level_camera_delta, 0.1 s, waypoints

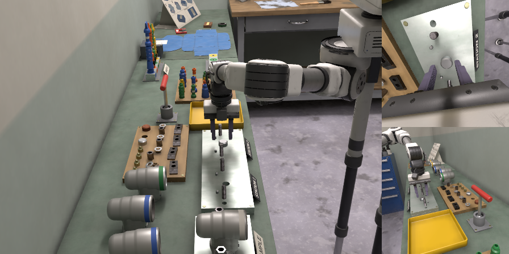R 69 683 1234, 0 100 1, 100 0 -4, 43. Base. Camera 746, -2 46 89, 100 5 0

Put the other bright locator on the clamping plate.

R483477503500501500500 B500500500
